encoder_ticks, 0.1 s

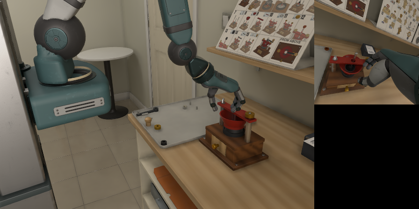R joints 19 28 141 -31 24, 480 -120 189, 20 18 -96, 78 -62 5, 37, tips 15 21 125, 23 73 125, 7 73 125. Torso joints 736. Base. Camera -37 -667 525, 42 81 -40, 88 -48 -4
2270,2370,3650,1690,2317,37,15,21,125,23,73,125,7,73,125,736,0,0,2048

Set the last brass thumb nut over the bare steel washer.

2201,2406,3685,1632,2268,37,15,21,125,24,73,125,7,73,125,736,0,0,2048
